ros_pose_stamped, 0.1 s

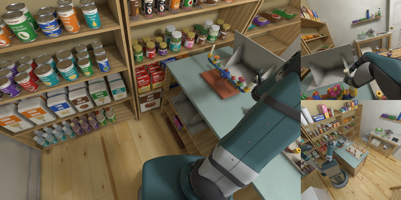R 536 -399 220, 82 -2 -57, -1 -100 1, 4, tips 15 33 124, 16 59 126, 7 45 63. Base. Head 0 54. Camera 13 173 768, 58 0 -81, 0 -100 0
pose: {position: {x: 0.5363, y: -0.3989, z: 0.2201}, orientation: {x: 0.886, y: -0.002, z: 0.464, w: 0.008}}
gripper: {position: 0.0041}
thumb: {thumb_x: 0.0155, thumb_y: 0.0328, thumb_z: 0.1243}
index: {index_x: 0.0157, index_y: 0.0588, index_z: 0.1257}
middle: {middle_x: 0.0068, middle_y: 0.0451, middle_z: 0.0634}
base: {forward: 0.0000, left: 0.0000, turn_left: 0.000}
head: {pan: -0.002, tilt: 0.951}

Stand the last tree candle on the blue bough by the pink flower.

pose: {position: {x: 0.5378, y: -0.4013, z: 0.2143}, orientation: {x: 0.886, y: -0.002, z: 0.465, w: 0.007}}
gripper: {position: 0.0000}
thumb: {thumb_x: 0.0167, thumb_y: 0.0408, thumb_z: 0.1222}
index: {index_x: 0.0167, index_y: 0.0510, index_z: 0.1233}
middle: {middle_x: 0.0068, middle_y: 0.0450, middle_z: 0.0632}
